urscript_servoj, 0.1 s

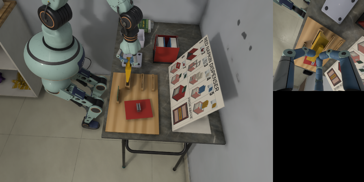R joints 24 8 121 6 42 -29, 340 -158 176, 0 0 -100, 100 0 0, 8, tips 0 -17 133, 7 7 130, -7 7 131. Torso joints 207. Base. Camera 373 -838 901, 1 57 -82, 100 5 4
servoj([0.4244, 0.1355, 2.1048, 0.1096, 0.7363, -0.5038])
rq_move(241)
set_thumb([0.000, -0.017, 0.133])
set_index([0.007, 0.007, 0.130])
set_middle([-0.007, 0.007, 0.131])
set_torso([0.207])
set_base([0.000, 0.000, 0.0000])

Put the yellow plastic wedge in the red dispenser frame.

servoj([0.3617, 0.0909, 2.0231, 0.0819, 0.8611, -0.4146])
rq_move(255)
set_thumb([0.000, -0.007, 0.126])
set_index([0.005, -0.001, 0.126])
set_middle([-0.005, -0.003, 0.127])
set_base([0.000, 0.000, 0.0002])
